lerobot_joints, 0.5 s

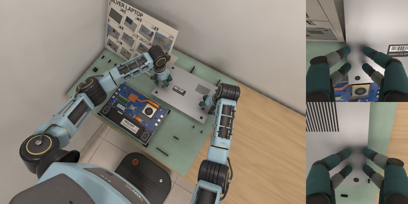R joints 53 2 -28 53 29 -98 111, 594 -112 63, 0 10 -99, 2 -99 -10, 21, tips 19 -18 131, 19 19 131, -19 19 131, -19 -18 131. L joints 60 20 -56 59 60 -90 121, 589 159 63, 0 -10 -99, 3 -99 10, 21, tips 19 18 131, 19 -19 131, -19 -19 131, -19 18 131. Torso joints 713. Base. Camera 241 -68 916, 25 23 -94, 56 -83 -5
{"right_j1.pos": 52.8, "right_j2.pos": 2.2, "right_j3.pos": -28.3, "right_j4.pos": 52.7, "right_j5.pos": 29.4, "right_j6.pos": -98.4, "right_j7.pos": 110.8, "right_grip.pos": 18, "right_thumb_x.pos": 18.6, "right_thumb_y.pos": -17.9, "right_thumb_z.pos": 130.8, "right_index_x.pos": 18.6, "right_index_y.pos": 18.9, "right_index_z.pos": 131.2, "right_middle_x.pos": -18.6, "right_middle_y.pos": 19.0, "right_middle_z.pos": 131.3, "right_ring_x.pos": -18.6, "right_ring_y.pos": -17.5, "right_ring_z.pos": 130.7, "left_j1.pos": 60.4, "left_j2.pos": 20.4, "left_j3.pos": -55.8, "left_j4.pos": 59.1, "left_j5.pos": 59.7, "left_j6.pos": -90.4, "left_j7.pos": 120.8, "left_grip.pos": 19, "left_thumb_x.pos": 18.5, "left_thumb_y.pos": 17.8, "left_thumb_z.pos": 130.7, "left_index_x.pos": 18.6, "left_index_y.pos": -19.3, "left_index_z.pos": 131.3, "left_middle_x.pos": -18.6, "left_middle_y.pos": -19.3, "left_middle_z.pos": 131.3, "left_ring_x.pos": -18.6, "left_ring_y.pos": 18.1, "left_ring_z.pos": 131.0, "t1.pos": 713.4, "forward.pos": 0.0, "left.pos": 0.0, "turn_left.pos": 0.0}

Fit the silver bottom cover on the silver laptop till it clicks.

{"right_j1.pos": 44.5, "right_j2.pos": 4.4, "right_j3.pos": -28.0, "right_j4.pos": 68.7, "right_j5.pos": 29.8, "right_j6.pos": -103.8, "right_j7.pos": 115.8, "right_grip.pos": 5, "right_thumb_x.pos": 18.6, "right_thumb_y.pos": -18.1, "right_thumb_z.pos": 130.8, "right_index_x.pos": 18.6, "right_index_y.pos": -6.8, "right_index_z.pos": 119.3, "right_middle_x.pos": -18.6, "right_middle_y.pos": -8.1, "right_middle_z.pos": 119.2, "right_ring_x.pos": -18.6, "right_ring_y.pos": -17.9, "right_ring_z.pos": 130.8, "left_j1.pos": 55.0, "left_j2.pos": 26.7, "left_j3.pos": -54.5, "left_j4.pos": 74.0, "left_j5.pos": 60.8, "left_j6.pos": -92.2, "left_j7.pos": 126.9, "left_grip.pos": 5, "left_thumb_x.pos": 18.5, "left_thumb_y.pos": 18.0, "left_thumb_z.pos": 130.8, "left_index_x.pos": 18.6, "left_index_y.pos": 6.1, "left_index_z.pos": 120.3, "left_middle_x.pos": -18.6, "left_middle_y.pos": 7.2, "left_middle_z.pos": 119.8, "left_ring_x.pos": -18.6, "left_ring_y.pos": 18.3, "left_ring_z.pos": 130.7, "t1.pos": 713.4, "forward.pos": 0.2, "left.pos": -0.2, "turn_left.pos": 0.0}
